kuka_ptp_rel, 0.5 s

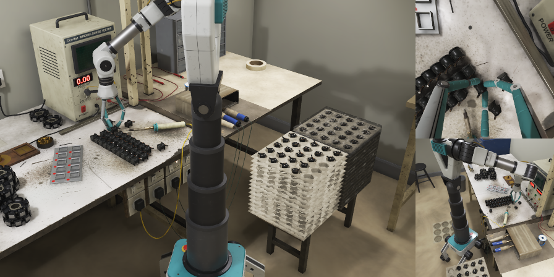R joints 62 57 -100 81 -102 55 -50, 464 -341 783, 0 0 -100, -18 -98 0, 15, tips 0 -19 199, 3 2 198, -16 10 199. Torso joints 512. Base. Camera -202 1388 1785, 12 -85 -51, -99 -14 0

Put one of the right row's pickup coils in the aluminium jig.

PTP_REL {A1 2.53, A2 1.68, A3 0.85, A4 3.83, A5 -0.35, A6 3.55, A7 4.58}
GRIP(0.2)
SET_thumb({thumb_x 0.0, thumb_y 1.3, thumb_z -0.2})
SET_index({index_x -2.7, index_y -0.9, index_z -0.8})
SET_middle({middle_x 1.2, middle_y -0.6, middle_z 0.0})
